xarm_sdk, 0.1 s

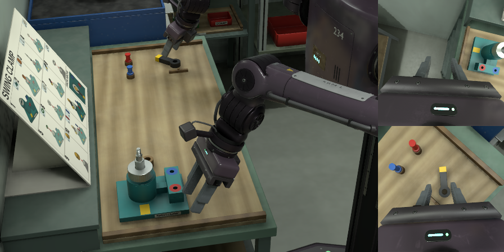R 319 -594 72, 28 -38 -88, -81 -58 0, 44. L 536 194 189, 47 -3 -88, -6 -100 0, 46. Base. Camera 832 1047 1010, -26 -77 -58, -94 35 -3
right.set_servo_cartesian([319.3, -594.3, 72.2, -179.8, -28.3, -54.6])
right.set_gripper_position(343)
left.set_servo_cartesian([536.5, 193.8, 189.1, 180.0, -28.1, -3.6])
left.set_gripper_position(358)
base.move(0.0, 0.0, 0.0)

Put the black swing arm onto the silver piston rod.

right.set_servo_cartesian([313.1, -601.5, 63.2, -180.2, -28.4, -53.9])
left.set_servo_cartesian([537.0, 193.9, 188.6, 180.0, -28.1, -3.5])
